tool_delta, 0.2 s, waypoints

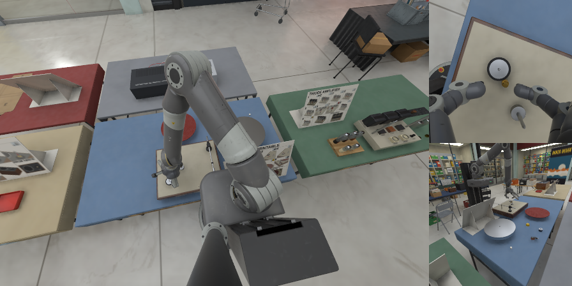R -271 887 215, -27 96 -11, -48 -3 88, 43, tips 0 -35 159, 30 121 160, 0 31 161, -30 121 160. Base. Head -10 63. Camera 1027, 0 89 45, 100 0 0

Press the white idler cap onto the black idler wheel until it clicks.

R460507473499500502492t500502499i500501499m500497499r500503497 B500500500
